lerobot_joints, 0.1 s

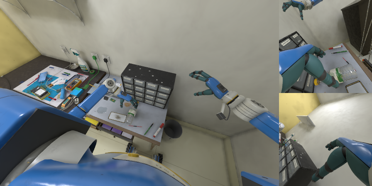R joints 17 75 -32 119 2 9 68, 540 -160 1124, 49 59 -64, 42 49 77, 96, tips 15 -12 123, 21 106 124, 4 106 125. L joints 9 37 -13 94 85 -84 -61, 430 203 874, -21 -18 -96, -18 97 -14, 96, tips 15 11 123, 21 -104 124, 4 -105 125. Torso joints 718. Base. Head 17 53. Camera 124 22 1501, 58 18 -80, 30 -95 0
{"right_j1.pos": 17.1, "right_j2.pos": 75.0, "right_j3.pos": -32.2, "right_j4.pos": 119.5, "right_j5.pos": 2.2, "right_j6.pos": 8.9, "right_j7.pos": 67.7, "right_grip.pos": 100, "right_thumb_x.pos": 15.0, "right_thumb_y.pos": -12.0, "right_thumb_z.pos": 123.1, "right_index_x.pos": 21.2, "right_index_y.pos": 105.6, "right_index_z.pos": 124.3, "right_middle_x.pos": 4.1, "right_middle_y.pos": 106.3, "right_middle_z.pos": 125.3, "left_j1.pos": 9.1, "left_j2.pos": 37.4, "left_j3.pos": -13.3, "left_j4.pos": 94.0, "left_j5.pos": 84.5, "left_j6.pos": -84.1, "left_j7.pos": -60.9, "left_grip.pos": 100, "left_thumb_x.pos": 15.4, "left_thumb_y.pos": 10.6, "left_thumb_z.pos": 123.2, "left_index_x.pos": 21.2, "left_index_y.pos": -104.2, "left_index_z.pos": 124.4, "left_middle_x.pos": 4.1, "left_middle_y.pos": -104.6, "left_middle_z.pos": 125.3, "t1.pos": 718.1, "forward.pos": 0.0, "left.pos": 0.0, "turn_left.pos": 0.0, "pan.pos": 17.3, "tilt.pos": 52.6}

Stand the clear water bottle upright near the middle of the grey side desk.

{"right_j1.pos": 17.0, "right_j2.pos": 75.0, "right_j3.pos": -32.2, "right_j4.pos": 119.5, "right_j5.pos": 2.2, "right_j6.pos": 8.9, "right_j7.pos": 67.7, "right_grip.pos": 100, "right_thumb_x.pos": 15.0, "right_thumb_y.pos": -12.0, "right_thumb_z.pos": 123.1, "right_index_x.pos": 21.2, "right_index_y.pos": 105.6, "right_index_z.pos": 124.3, "right_middle_x.pos": 4.0, "right_middle_y.pos": 106.3, "right_middle_z.pos": 125.3, "left_j1.pos": 14.1, "left_j2.pos": 36.8, "left_j3.pos": -18.8, "left_j4.pos": 89.2, "left_j5.pos": 81.0, "left_j6.pos": -86.2, "left_j7.pos": -67.0, "left_grip.pos": 100, "left_thumb_x.pos": 15.2, "left_thumb_y.pos": 11.0, "left_thumb_z.pos": 123.1, "left_index_x.pos": 21.2, "left_index_y.pos": -104.6, "left_index_z.pos": 124.3, "left_middle_x.pos": 4.1, "left_middle_y.pos": -105.2, "left_middle_z.pos": 125.3, "t1.pos": 718.1, "forward.pos": 0.0, "left.pos": 0.0, "turn_left.pos": 0.0, "pan.pos": 17.2, "tilt.pos": 52.6}
